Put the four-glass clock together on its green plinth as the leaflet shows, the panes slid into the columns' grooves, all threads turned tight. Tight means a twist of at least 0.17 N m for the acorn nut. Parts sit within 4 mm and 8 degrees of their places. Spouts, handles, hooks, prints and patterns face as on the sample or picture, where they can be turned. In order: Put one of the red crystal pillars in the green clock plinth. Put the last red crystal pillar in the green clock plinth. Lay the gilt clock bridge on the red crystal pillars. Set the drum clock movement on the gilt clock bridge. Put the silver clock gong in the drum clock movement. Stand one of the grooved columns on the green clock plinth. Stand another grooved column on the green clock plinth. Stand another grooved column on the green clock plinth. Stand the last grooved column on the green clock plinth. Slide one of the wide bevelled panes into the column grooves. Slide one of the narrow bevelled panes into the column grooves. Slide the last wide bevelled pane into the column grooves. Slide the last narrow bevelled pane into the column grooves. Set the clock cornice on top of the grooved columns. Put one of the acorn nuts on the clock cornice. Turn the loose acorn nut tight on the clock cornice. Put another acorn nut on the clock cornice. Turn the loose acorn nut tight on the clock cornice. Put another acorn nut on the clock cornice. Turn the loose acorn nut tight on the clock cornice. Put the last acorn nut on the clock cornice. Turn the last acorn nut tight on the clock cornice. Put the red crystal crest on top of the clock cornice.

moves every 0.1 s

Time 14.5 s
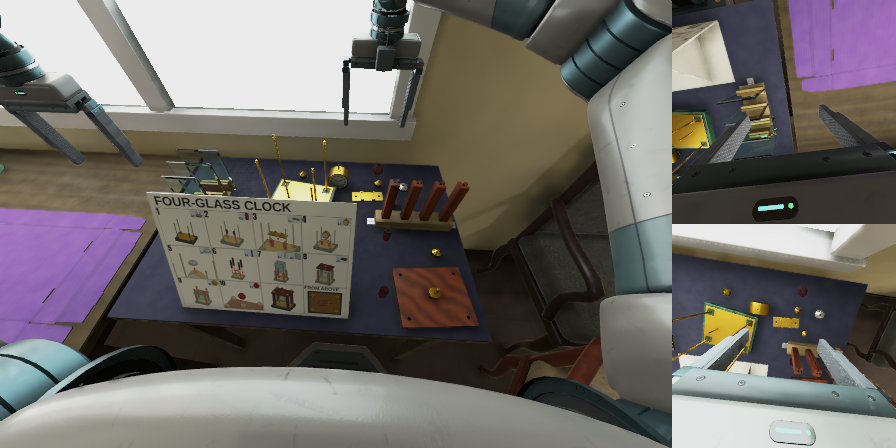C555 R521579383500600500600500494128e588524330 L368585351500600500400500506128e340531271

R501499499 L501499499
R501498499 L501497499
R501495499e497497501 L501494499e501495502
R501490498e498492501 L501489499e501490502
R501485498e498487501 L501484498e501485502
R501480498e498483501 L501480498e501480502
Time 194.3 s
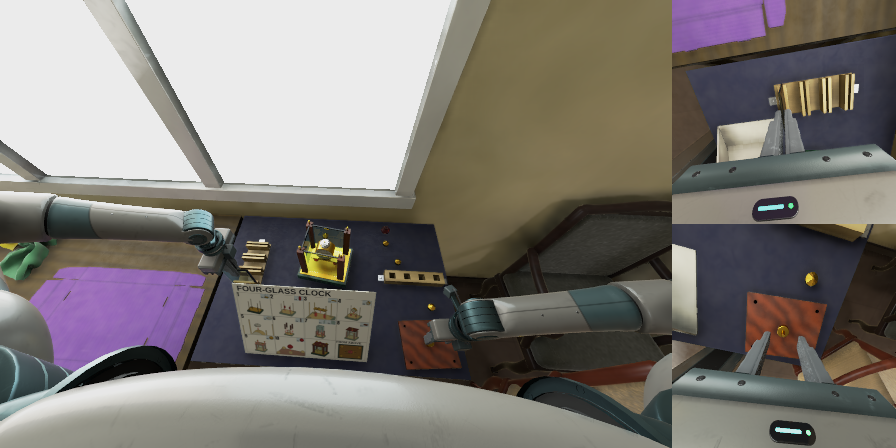C555 R576696278500600500600500504050e650587273 L413681326500600500506500600005e351565296

L501492499
L501484499
L501473499e495486496
L502465500500499500500e494482495
L508463504500496500500e499484501
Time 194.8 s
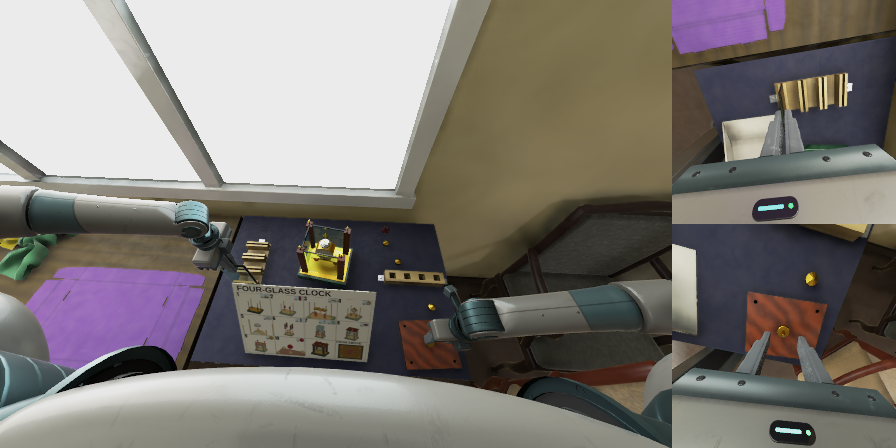C555 R576695278500600500600500504050e650587273 L414672326500600500505500600005e349561294

L516464508500492500500e505487509
L528465513500487500500e512488520
L537462517500483500500
L542459519500481500500
L544457519501480500500
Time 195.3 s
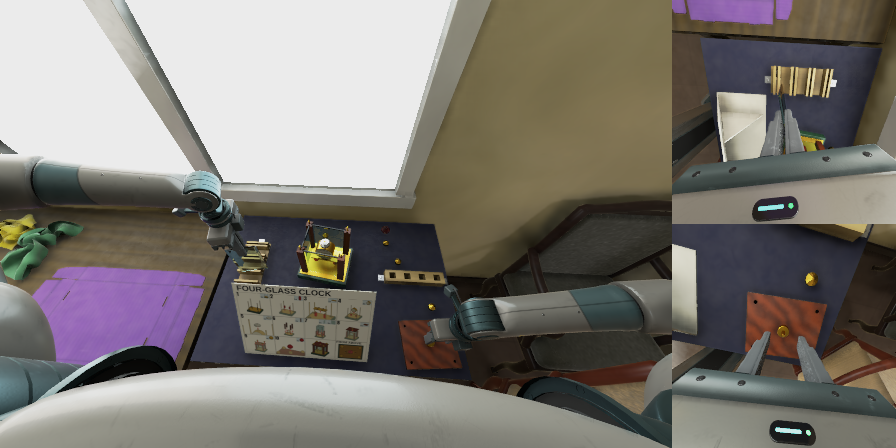C555 R576695278500600500600500504050e650587273 L427655333500600499482501598005e354555302

L545457517501480500500
L545457515500480500500
L545457514500480500500e533479533
L546458514500479500500e534477532
L546458513501479500500e536478530
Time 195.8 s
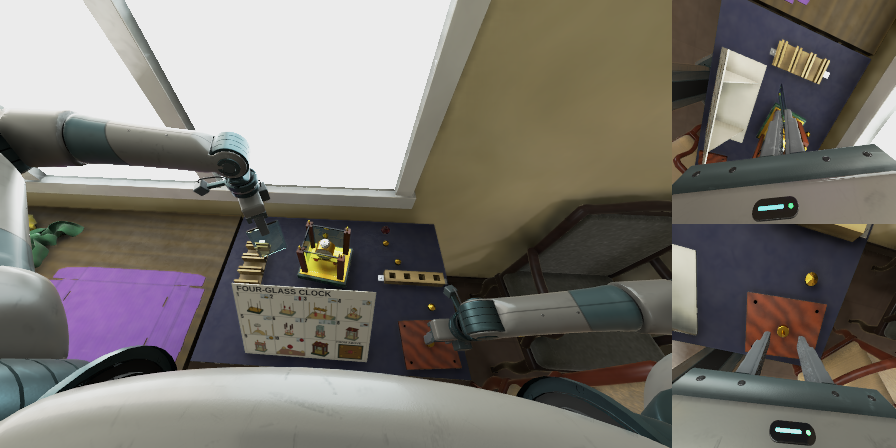C555 R576696278500600500600500504050e650587273 L447637341500600500452500588005e368547317

L547459511501480500500e537478528
L546464509501480499500e537481525
L545469507500480499500e539483524
L547477506500480499500e542488524
L549482506500479500500e545489524
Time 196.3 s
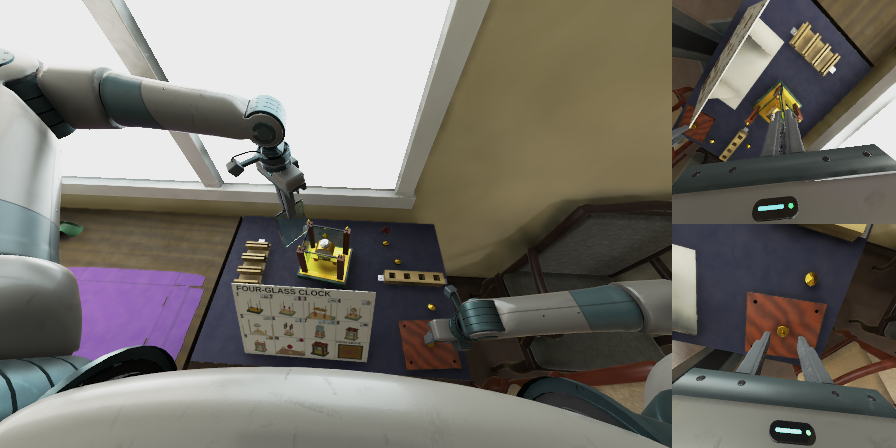C555 R576695278500600500600500504050e650587273 L468623345500600500427500568005e385538329

L550486504500479500500
L551486503500478500500
L551487501501478500500
L551488499501478499500
L549495497501479499500
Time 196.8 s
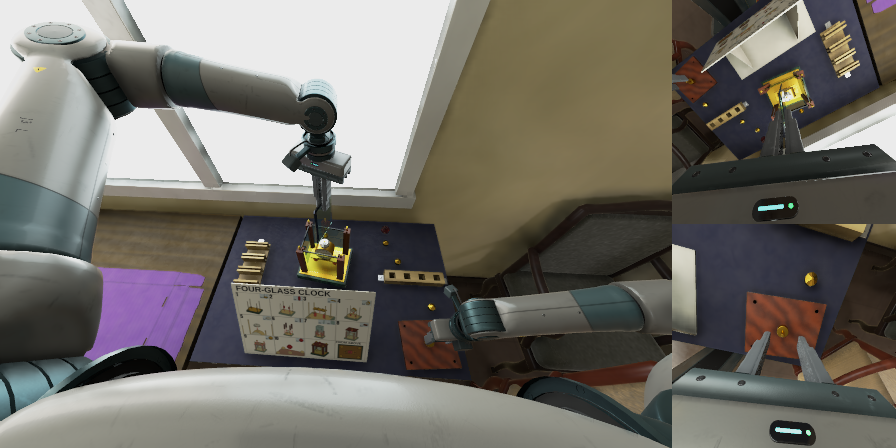C555 R576695277500600500600500504050e650587273 L491617347500600500408500540005e406534338

L546503497500480499500e547501512
L537513497500484500500
L526519497500488500500
L512519497
R498499499 L504514498
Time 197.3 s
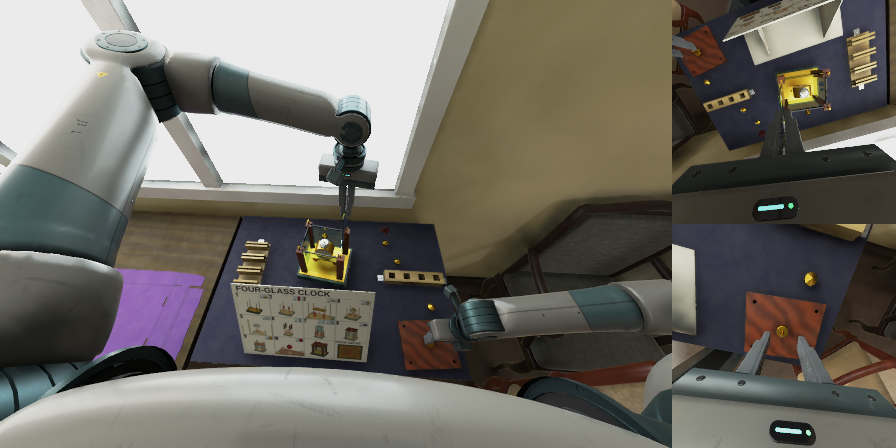C555 R576695277500600500600500504050e649587273 L504625346499600500402499521005e422538342

L499507498
hold
hold
hold
hold
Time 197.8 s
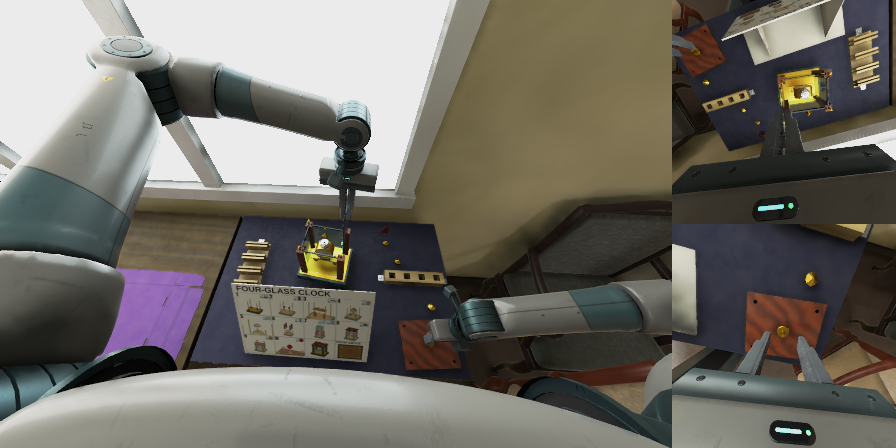C555 R576695277500600500600500504050e649587273 L505626346500600500402500521005e422539342

L499499499
L498499499
hold
L498499499
hold
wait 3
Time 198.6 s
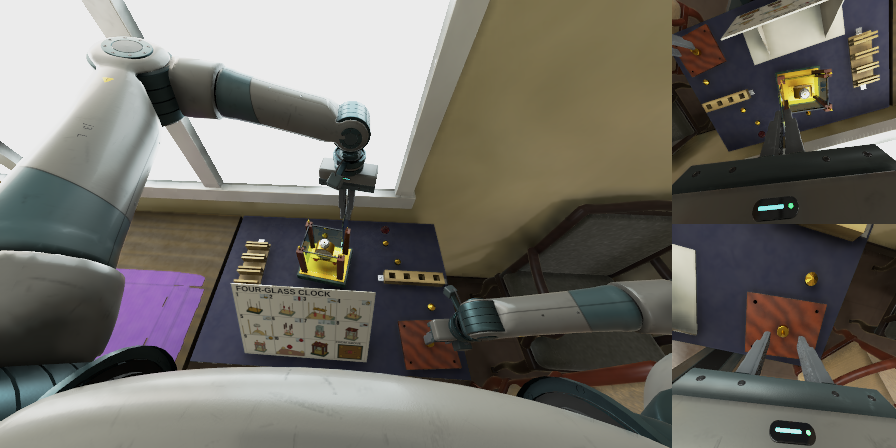C555 R576695277500600500600500504050e649587273 L505627346500600500402500521005e422539342

hold
hold
hold
hold
L498497498
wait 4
L499500499
L499503499
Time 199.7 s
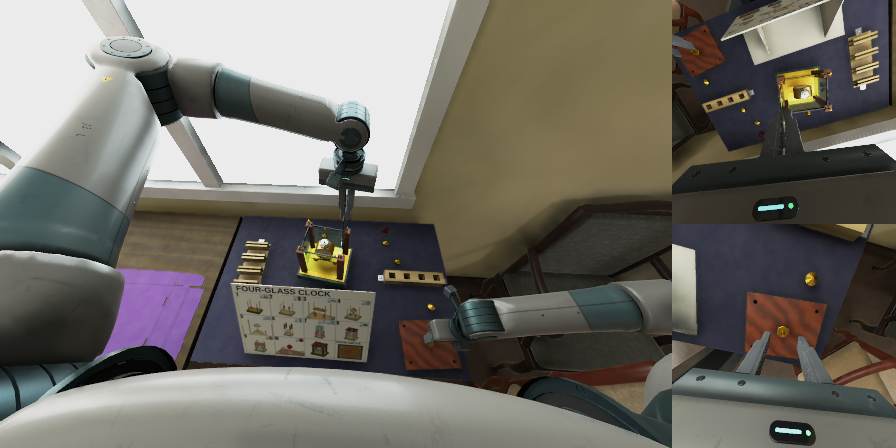C555 R576695277500600500600500504050e649587273 L504627346500600500402500521005e422539342

L499505499
L499505499
L499504499
L499505499
L498505498
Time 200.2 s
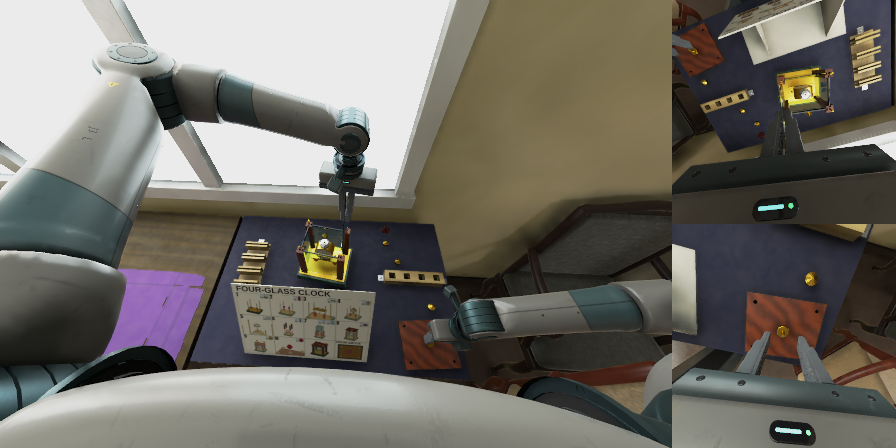C555 R576695277500600500600500504050e649587273 L505630346500600500402500521005e422541342

L498505498
L499505499
L499505499
L499504499
L499504499
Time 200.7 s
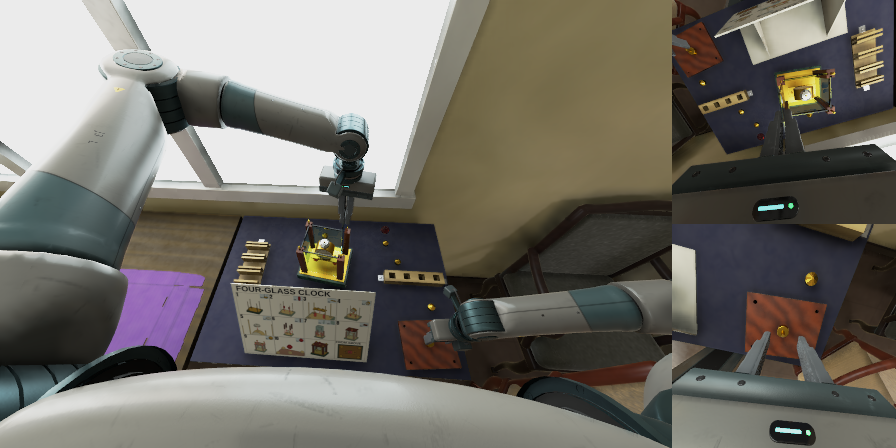C555 R576695277500600500600500504050e649587273 L504633346499600500402500521005e422543343

L499504499
L499505498
L499505498
L499504499
L499502499
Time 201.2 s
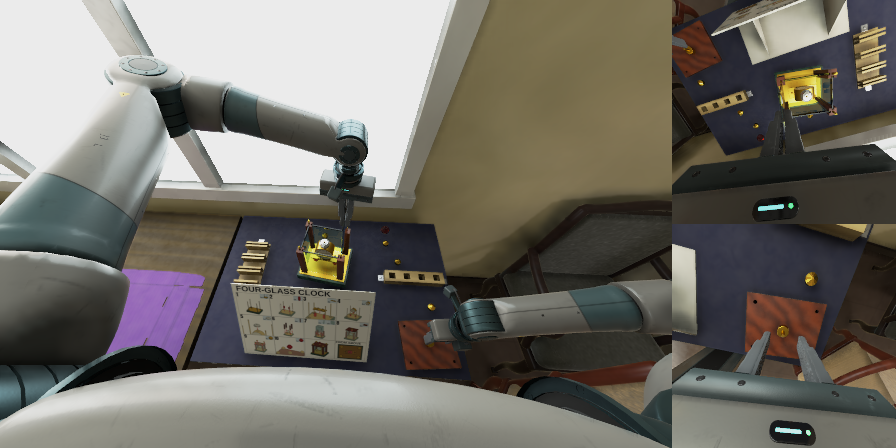C555 R576695277500600500600500504050e649587273 L504635346500600500402500521005e423545343

hold
hold
hold
L498511499
L498524499e504515501
L498535498e505521501
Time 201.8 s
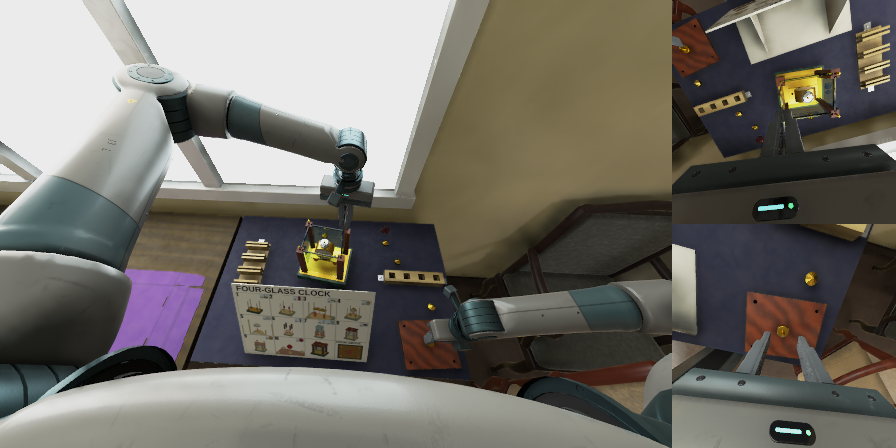C555 R576695278500600500600500504050e649587273 L504641346499600500402500521005e423548343

L499539499e505525500
Re501499500 L499541498e505528501
L499541499e504529499
L498543498e506529499
L499540499e506527498
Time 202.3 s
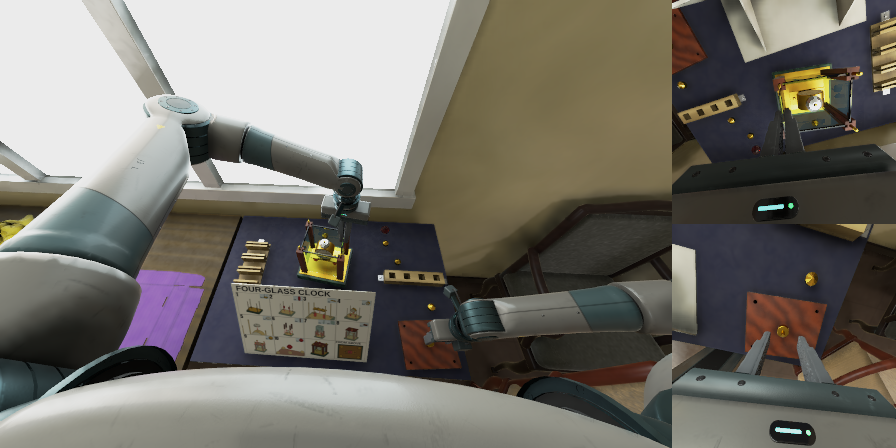C555 R576695277500600500600500504050e649587273 L504660346500600500402500521005e425560343

L499537498e506527497
L499531499e504523497
L499523499e504516498
L498515499e503509499
L499507499
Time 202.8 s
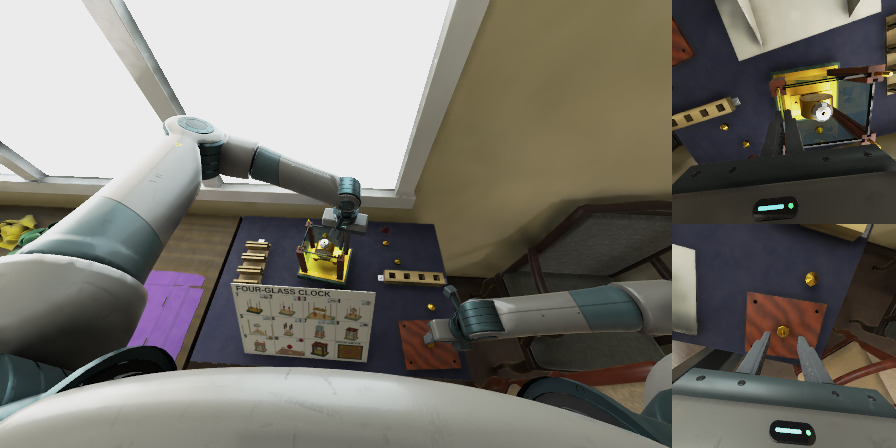C555 R576695277500600500600500504050e649587273 L504673346500600500402500521005e427569342

hold
hold
hold
L499498499
hold
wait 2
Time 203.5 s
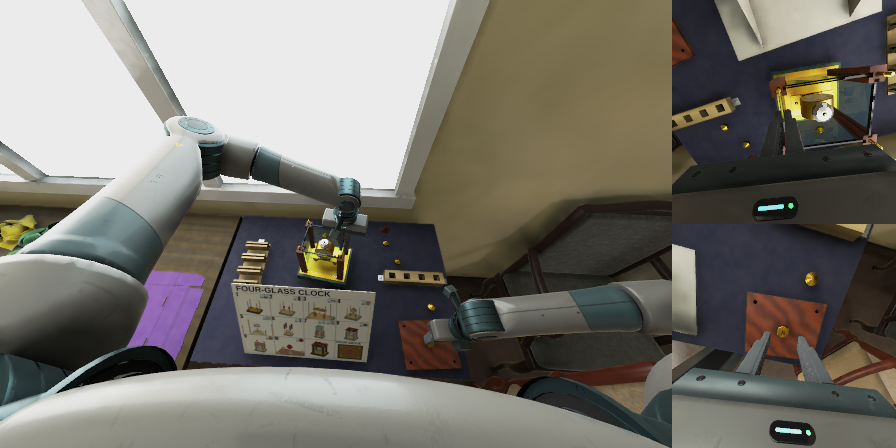C555 R576695277500600500600500504050e649587273 L504673346500600500402500521005e428569342

L499499499500500500540
L499499499500500500540
L499499499500500500533
hold
L499495499
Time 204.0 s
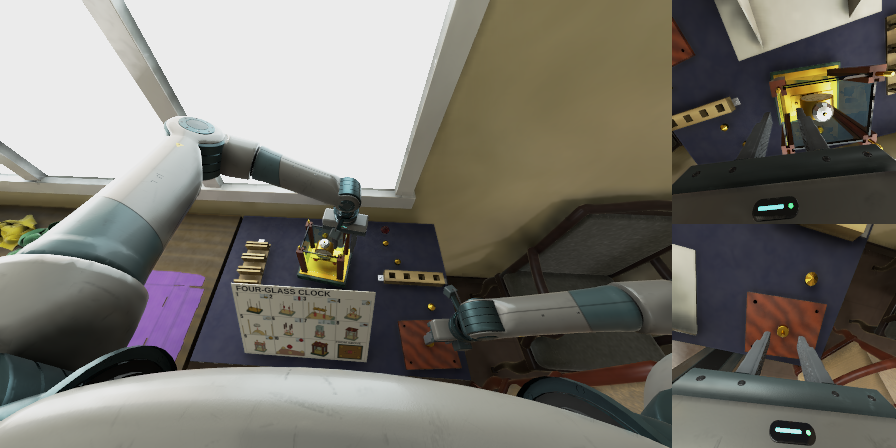C555 R576695278500600500600500504050e649587273 L504673346499600500402500521046e428569342

L499485499
L498474499
L495468501500501499500
L489468505500504499500
L478473513500509500500
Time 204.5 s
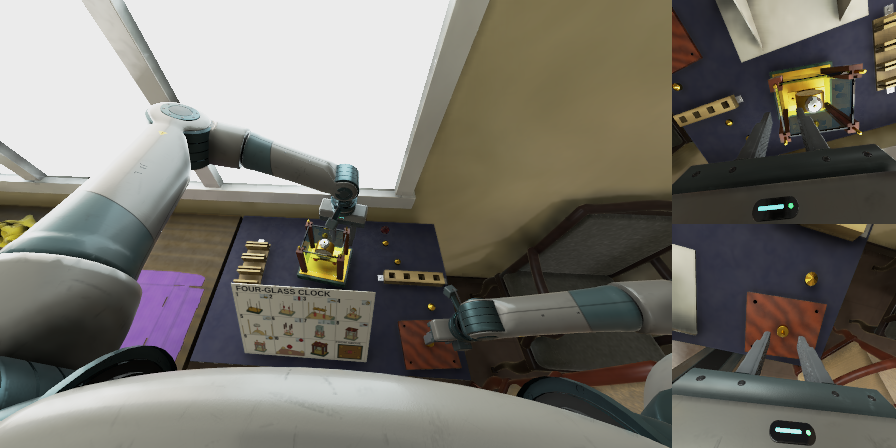C555 R576695278500600500600500504050e649587273 L502661347500600500403500524046e424563343

L467479521500513500500e471480497
L457485529500517500500e466483495
L451489533500519500500e463485493
L448493535500521500500
L448494535500521500500
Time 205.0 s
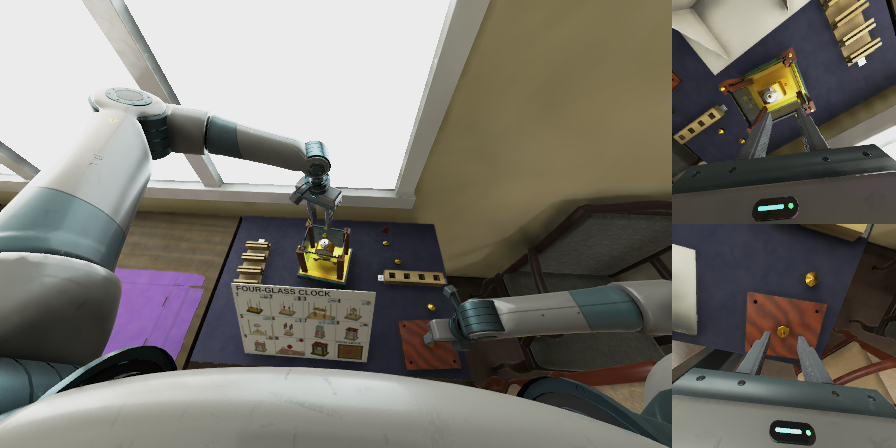C555 R576695277500600500600500504050e650587273 L483656361500600500413500550046e409555340

L448497535500521500500
L448499535501521500500
L449502535501521500500e476499491
L450506533501520500500
L452513533501520501500
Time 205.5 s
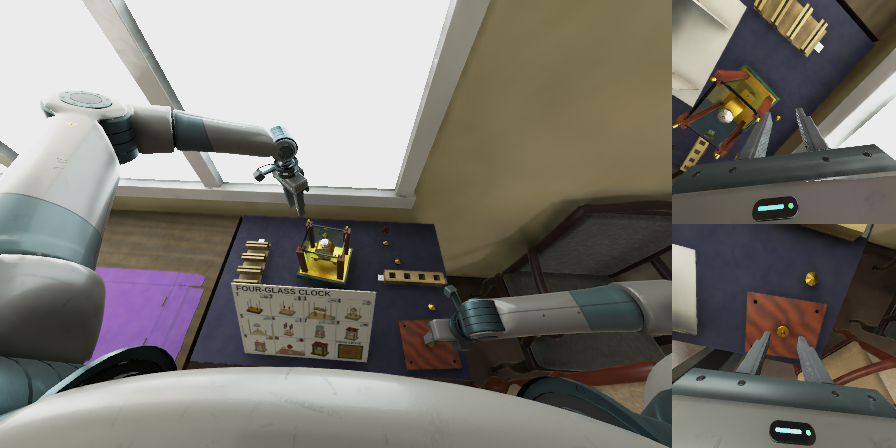C555 R576695277500600500600500504050e650587273 L460657377501600500433501574046e395554335

L453520531500519501500
L455523530500519501500
L459522527501517500500
L467517522501513500500
L476512515501509500500
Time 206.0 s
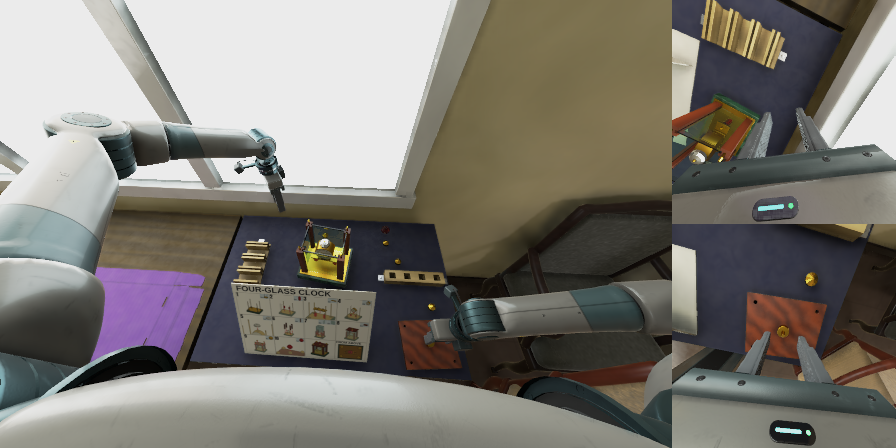C555 R576695277500600500600500504050e650587272 L443666389500600499454501589046e391561332

L488506508501505500500e503504501
L495502502
hold
hold
hold
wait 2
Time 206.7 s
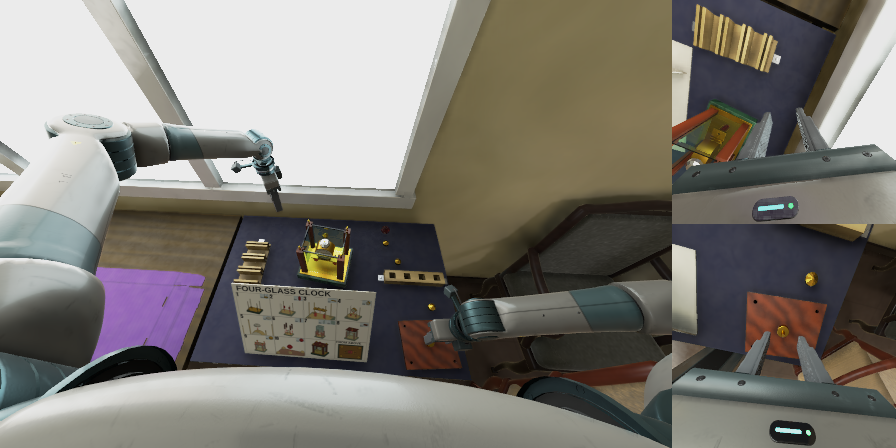C555 R576695277500600500600500504050e650587273 L440667390500600500457500590046e391562332

L501499499
hold
hold
hold
R499512499
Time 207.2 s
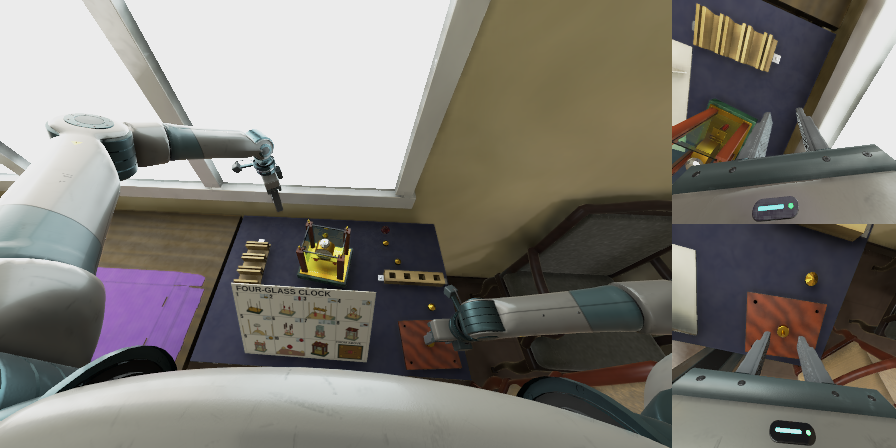C555 R576695278500600500600500504050e650587273 L441667391500600500457500590046e391562332

R499524499
R499533499
R500533499
R500527499
R500519499
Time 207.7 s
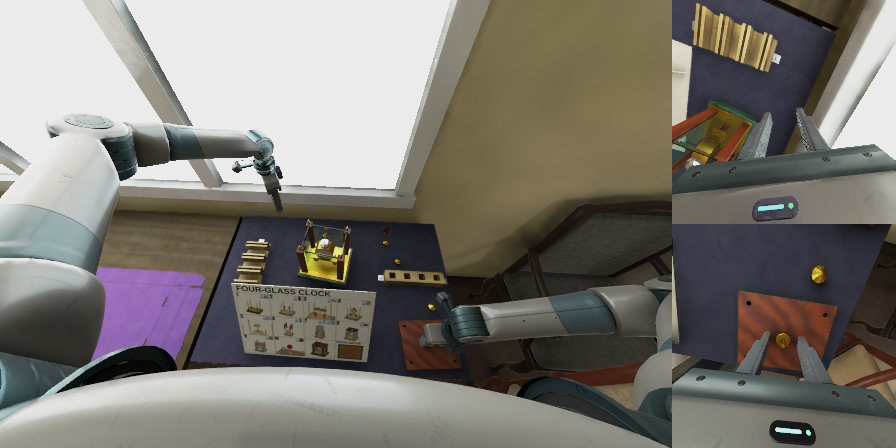C555 R576709277500600500600500504050e646594274 L441667390500600500457500590046e391562332

R499510499
hold
hold
hold
R500499499500500500460
R500499499500500500460
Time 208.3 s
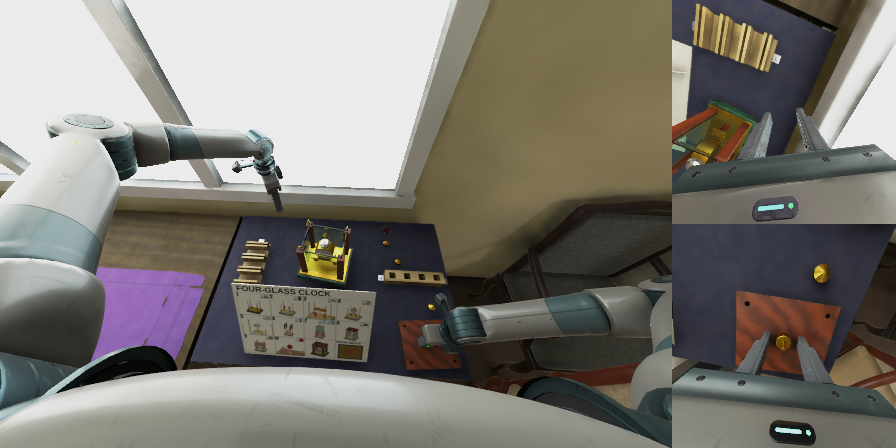C555 R576710277500600500600500504039e646595274 L441667390500600500457500590046e391562332

R500499499500500500461
hold
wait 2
R500492500
R500485501
R499475509500501500500
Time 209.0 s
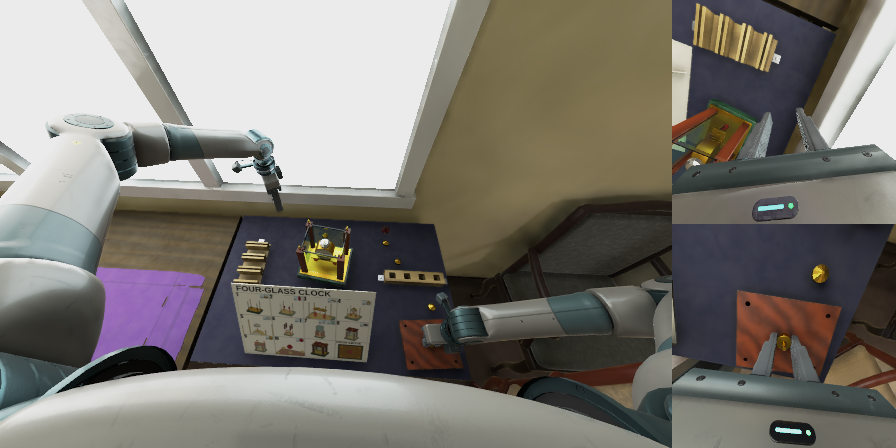C555 R576708277500600500600500504026e646594273 L441667390500600500457500590046e391562332

R499467518e505478509
R498464529500502500500e504475514 L499499499
R497464538501502500500e501474519
R494465545501503500500
R491464549500503500500
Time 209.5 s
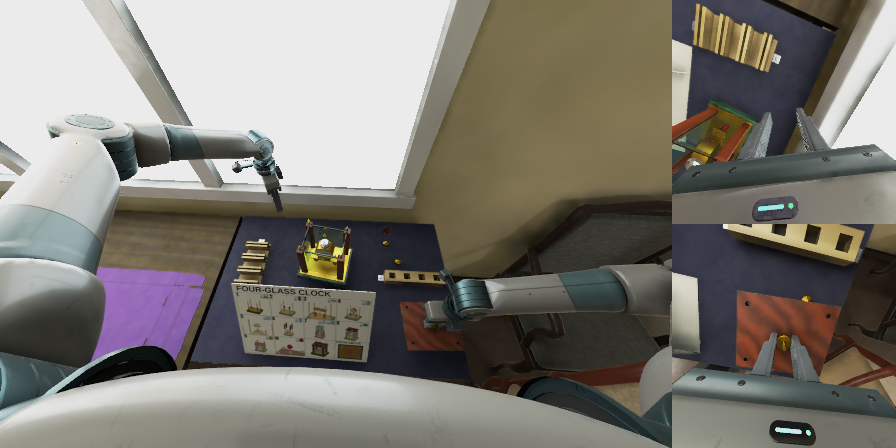C555 R575694291500600500600500501026e647584279 L441668391500600500457500590046e391562332

R486463550500503500500
R482463550500503500500
R477463548
R473463545501503500500
R468463542501503500500
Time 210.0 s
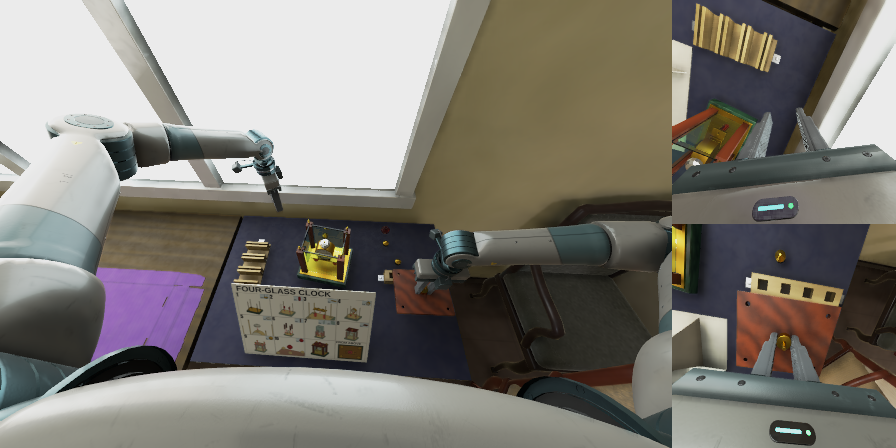C555 R567678313500600500600500496026e641576293 L441668390500600500457500590046e391562332

R464463539501503500500e471483540
R460463536500502500500
R457463532500503500500
R454463529500503500500
R454463526501503500500
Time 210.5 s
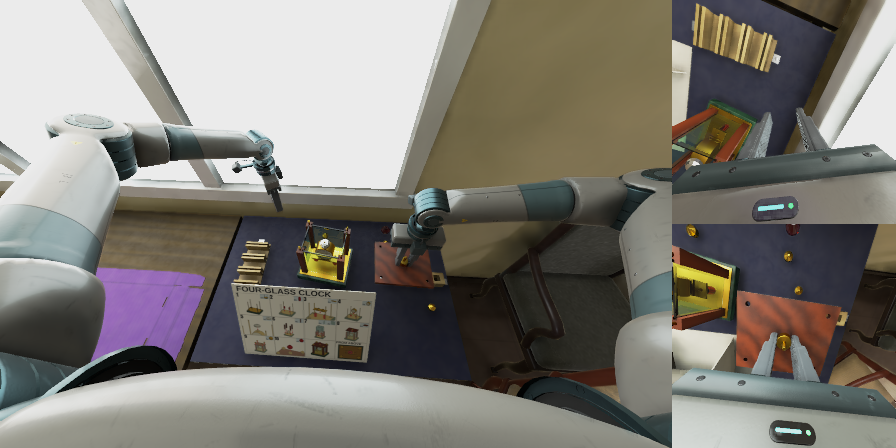C555 R549663329500600499600500491026e627569310 L441668390500600500457500590046e391562331

R453467523501503500500
R452472521
R448478521500503501500
R444482522500503501500e449494530
R442485522501503501500e445496528
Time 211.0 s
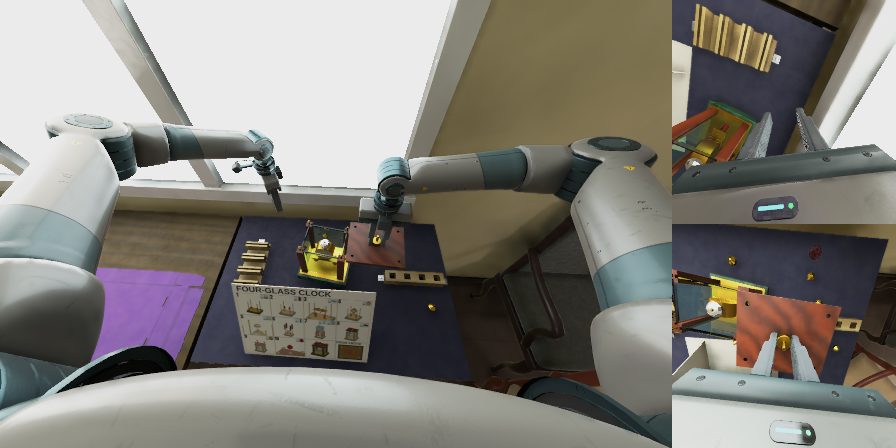C555 R527651339500600499599500487026e608565324 L441668390500600500457500590046e391562331

R441486522501503500500e443494526
R441486522501503500500
R442487522501504500500
R446493523501503501500
R451502522501503501500
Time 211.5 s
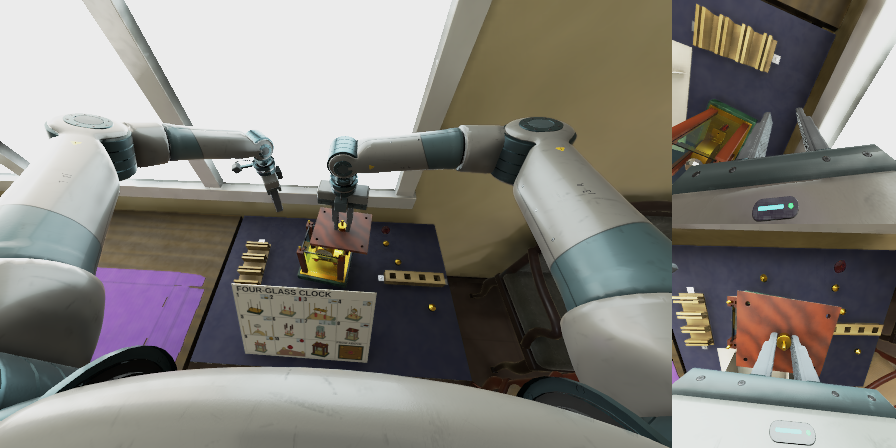C555 R501646350501600500598499482026e582563333 L441668390500600500457500590046e391562331

R463512518
R476519513501502501500
R489519507
R497515502
R501508499
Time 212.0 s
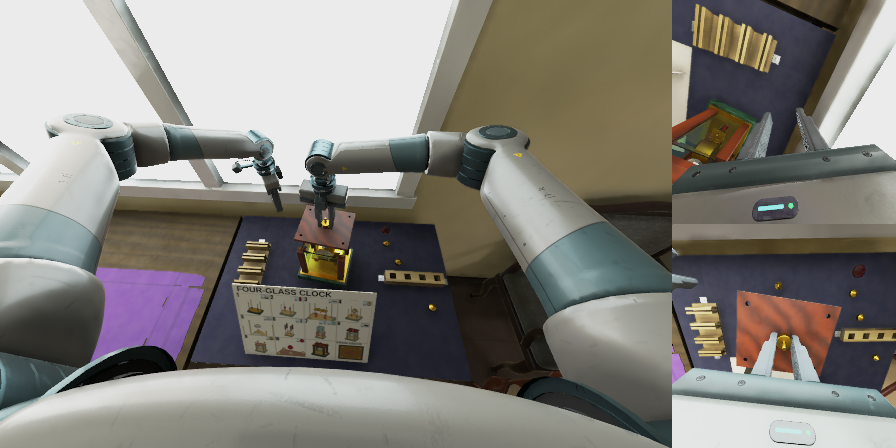C555 R489653355500600500598500479026e571569334 L441668390500600500457500590046e391562331

hold
hold
hold
hold
hold
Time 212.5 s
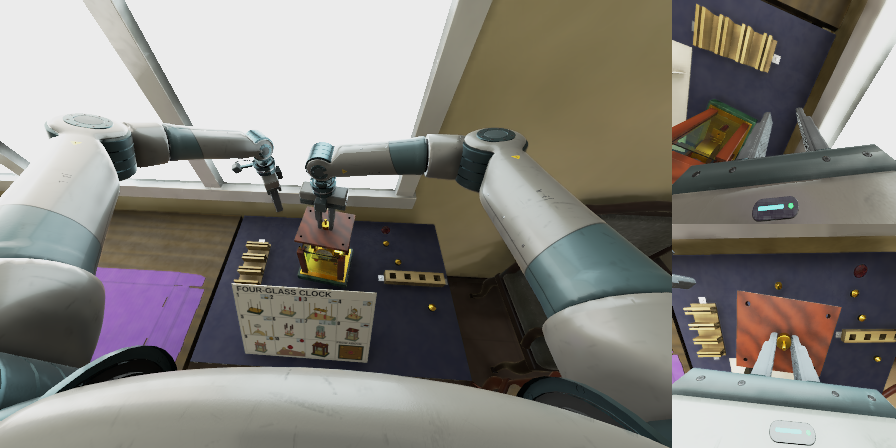C555 R489655355500600500598500479026e571569334 L441668390500600500457500590046e391562331

hold
R501498498
hold
R501498498
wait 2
R501498497
R501498495
R500498494
R500498493
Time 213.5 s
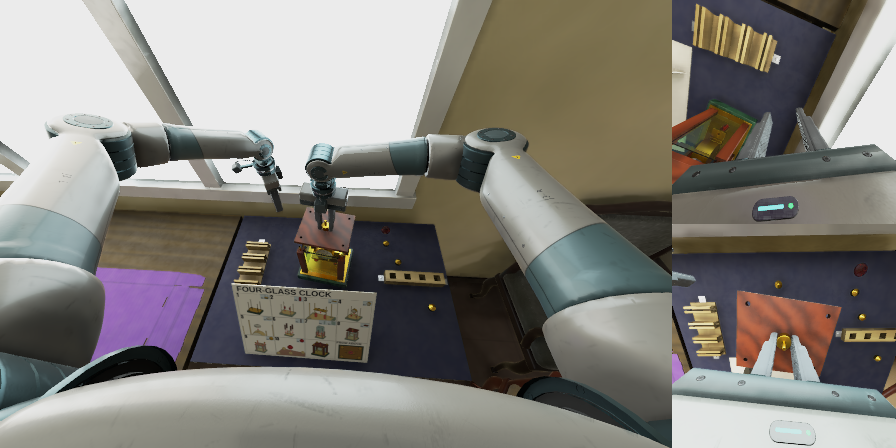C555 R489655354500600500598500479026e571569334 L441668390500600500457500590046e391562331

R500498492
R500498492
R500498492499499500500
R500498492
R499498492
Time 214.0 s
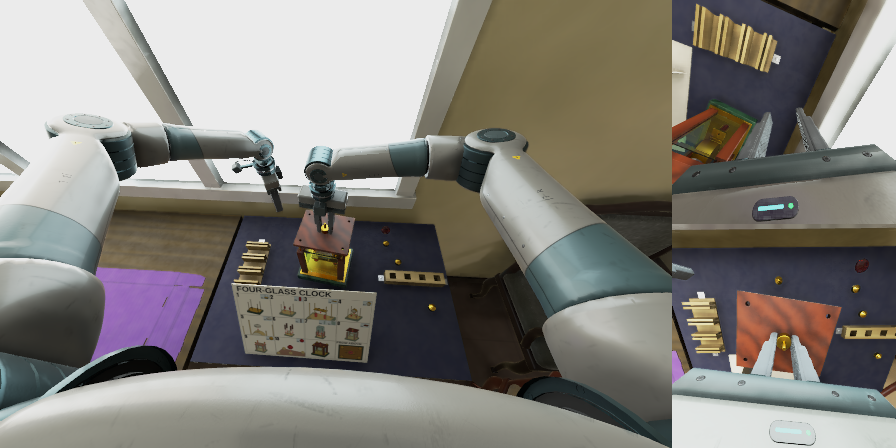C555 R489655351500600500598500480026e571570334 L441668390500600500457500590046e391562331

R499498493
R500499493
R500499492
R500499493
R500499496
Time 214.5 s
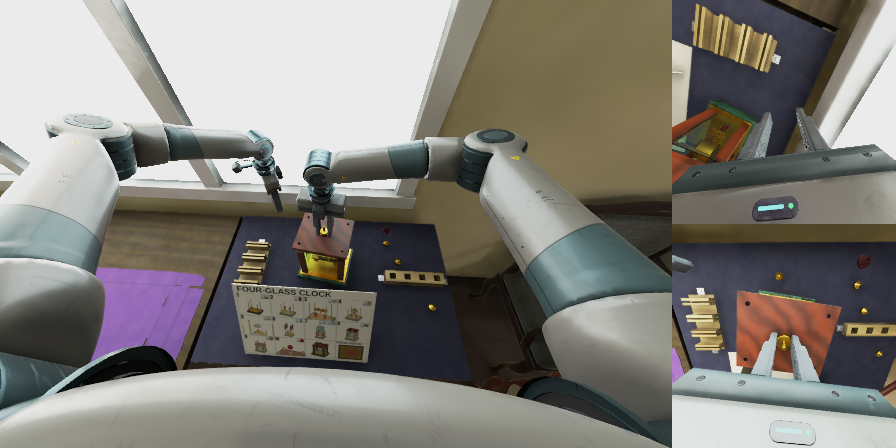C555 R488655349500600500598500480026e571570334 L441668390500600500457500590046e391562331

R501501498
R501503498
R501504498
R501504499
R501504499
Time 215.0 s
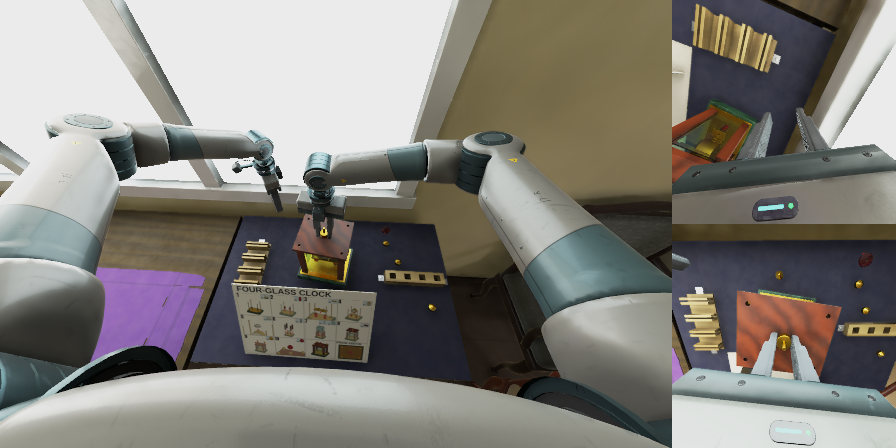C555 R488657348500600499598500480026e570571334 L441668390500600500457500590046e391562331

R501504499
R501505498501500500500
R501505499
R501505498
R501504499
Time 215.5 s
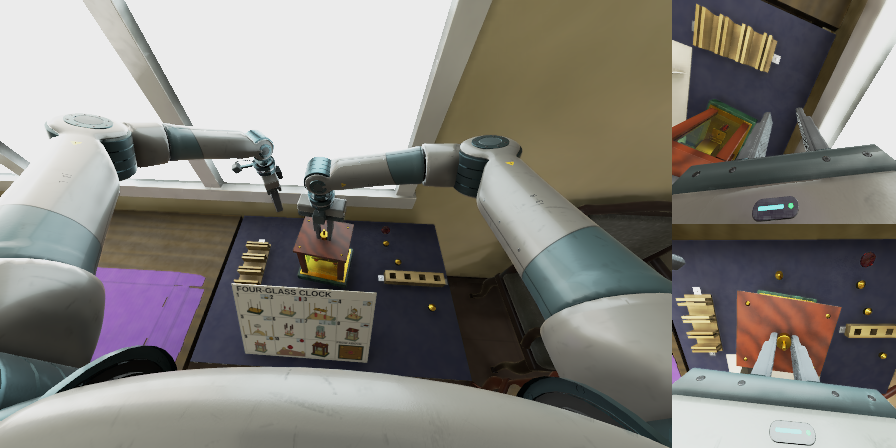C555 R488660349500600500598500480026e570573334 L441668390500600500457500590046e391562331

R501504499
R501504499
R501503498
hold
hold
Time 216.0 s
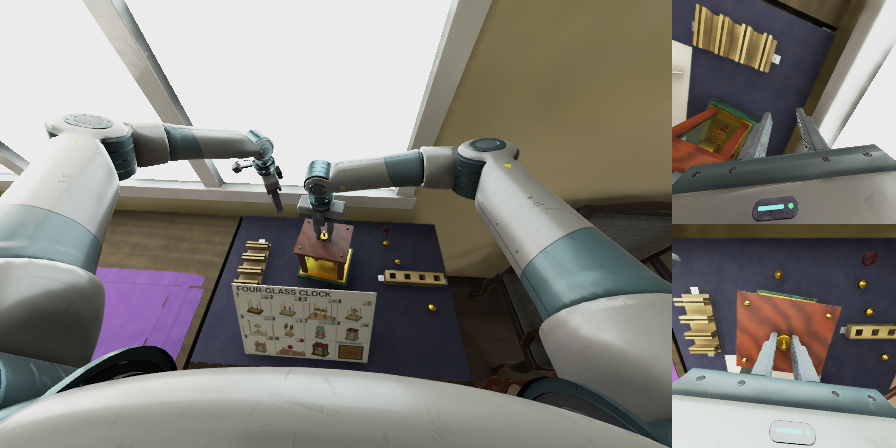C555 R488662349500600500598500480026e570574333 L441668390500600500457500590046e391562331

hold
R501501499500500500520 L497499497500516500500
L492499496500532500500
L488498494500542500500
R501498499 L488498494500544500500e493500496
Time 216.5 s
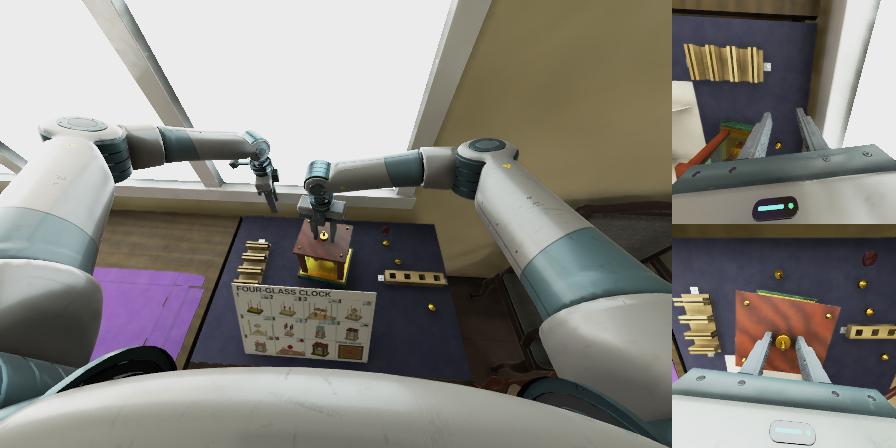C555 R488662349500600500598500480046e570574334 L438668389500600500493500600046e389562330

R501487499 L488498494500545500500e494499497
R501475499 L488499495500545500500e494500497
R503464500 L488498494500545500500e493501496
R506461500 L488498494500545500500e492501495
R516465504 L488498494501545500500e493500496
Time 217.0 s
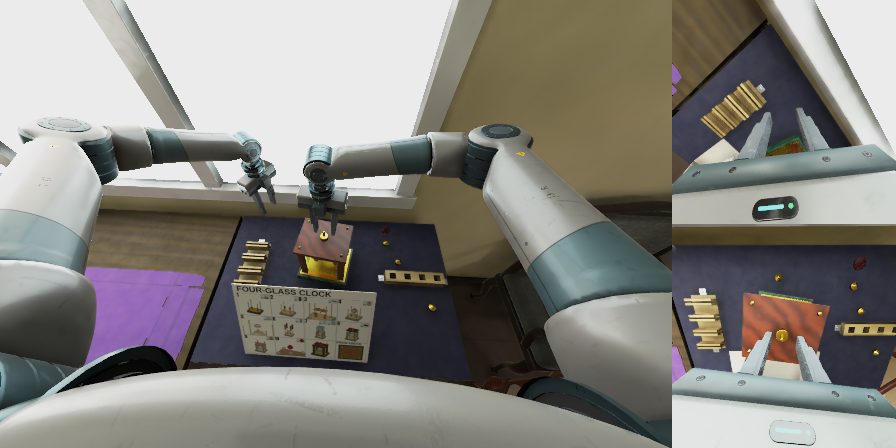C555 R489650349500600500598500480046e572568334 L432667387500600500559500581046e385561328

R528474508 L488499494501545500500
R542486514 L488499494500545500500
R550498517 L488499494500545500500
R554512519 L489499494500545500500e494500496
R555522519 L489498494500542500500
